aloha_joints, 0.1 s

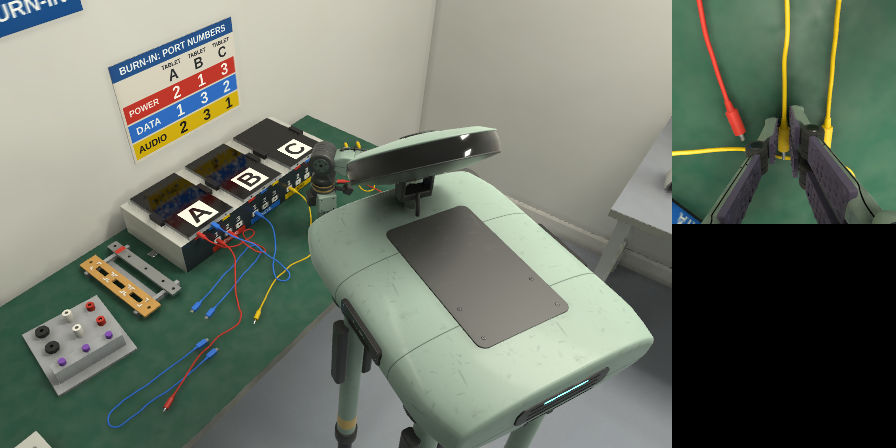R joints 69 97 -82 121 100 -93 -27, 628 -55 22, 0 0 -100, -98 17 0, 10. Torso joints 593. Base. Camera -450 467 1125, 66 -34 -67, -45 -89 1
[1.210, 1.690, -1.424, 2.119, 1.753, -1.631, -0.473, 0.09, 0.593, 0.000, 0.000, 0.000]

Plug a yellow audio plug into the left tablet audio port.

[1.209, 1.737, -1.353, 2.097, 1.821, -1.669, -0.428, 0.00, 0.594, 0.000, 0.000, 0.000]
